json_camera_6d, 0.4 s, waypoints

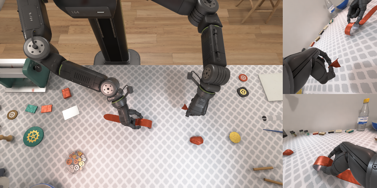R -7 124 650, 73 38 57, -20 92 -35, 18, tips 13 17 104, 13 60 105, 5 36 57, -8 34 51, -18 33 47. L 211 74 655, -2 35 94, 36 -87 33, 0, tips 15 -31 91, 18 -43 92, 6 -37 53, -8 -36 47, -18 -35 43. Camera 698, -1 -36 -93
{"right": {"position": [-0.007, 0.124, 0.650], "rotation": [0.648, -0.139, -0.749, -0.203, 0.916, -0.346], "gripper": 0.018, "thumb": [0.013, 0.017, 0.104], "index": [0.013, 0.060, 0.105], "middle": [0.005, 0.036, 0.057], "ring": [-0.008, 0.034, 0.051], "little": [-0.018, 0.033, 0.047]}, "left": {"position": [0.211, 0.074, 0.655], "rotation": [-0.932, -0.345, 0.111, 0.362, -0.872, 0.328], "gripper": 0.000, "thumb": [0.015, -0.031, 0.091], "index": [0.018, -0.043, 0.092], "middle": [0.006, -0.037, 0.053], "ring": [-0.008, -0.036, 0.047], "little": [-0.018, -0.035, 0.043]}}

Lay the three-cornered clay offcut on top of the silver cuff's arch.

{"right": {"position": [-0.007, 0.124, 0.651], "rotation": [0.648, -0.139, -0.749, -0.202, 0.917, -0.345], "gripper": 0.004, "thumb": [0.013, 0.021, 0.104], "index": [0.013, 0.055, 0.105], "middle": [0.005, 0.036, 0.058], "ring": [-0.008, 0.035, 0.051], "little": [-0.018, 0.033, 0.047]}, "left": {"position": [0.073, 0.119, 0.616], "rotation": [-0.978, -0.203, -0.052, 0.172, -0.920, 0.352], "gripper": 0.000, "thumb": [0.015, -0.037, 0.088], "index": [0.018, -0.036, 0.088], "middle": [0.006, -0.037, 0.053], "ring": [-0.008, -0.035, 0.048], "little": [-0.018, -0.035, 0.043]}}
